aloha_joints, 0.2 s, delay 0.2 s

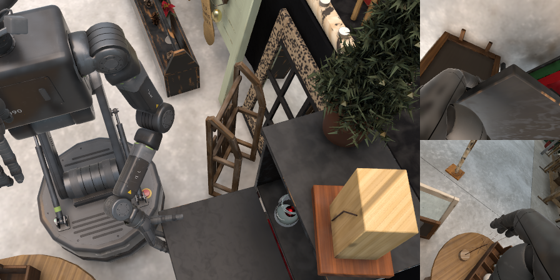R joints 153 8 -88 78 -70 100 -109, 368 40 1315, 0 0 -100, 100 0 0, 96, tips 15 -12 123, 21 106 124, 4 106 125, -13 107 122, -28 104 102. L joints 7 16 -42 87 -32 -84 -44, 364 269 576, 27 94 -22, -34 31 89, 96, tips 15 12 123, 21 -102 125, 4 -107 125, -13 -107 122, -27 -108 100. Torso joints 242. Camera 773 258 1938, -45 14 -88, 31 95 -1
[0.124, 0.277, -0.733, 1.517, -0.550, -1.461, -0.770, 1.00, 0.015, 0.012, 0.123, 0.021, -0.102, 0.125, 0.004, -0.107, 0.125, -0.013, -0.107, 0.122, -0.027, -0.108, 0.100, 2.674, 0.146, -1.528, 1.354, -1.230, 1.740, -1.896, 1.00, 0.015, -0.012, 0.123, 0.021, 0.106, 0.124, 0.004, 0.106, 0.125, -0.013, 0.107, 0.122, -0.028, 0.104, 0.102, 0.242]

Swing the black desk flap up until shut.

[0.110, 0.405, -0.679, 1.893, -0.443, -1.662, -0.949, 1.00, 0.015, 0.012, 0.123, 0.021, -0.107, 0.123, 0.004, -0.107, 0.125, -0.013, -0.107, 0.122, -0.029, -0.103, 0.103, 2.673, 0.147, -1.528, 1.356, -1.230, 1.739, -1.894, 1.00, 0.015, -0.012, 0.123, 0.021, 0.106, 0.124, 0.004, 0.106, 0.125, -0.013, 0.107, 0.122, -0.028, 0.104, 0.102, 0.242]
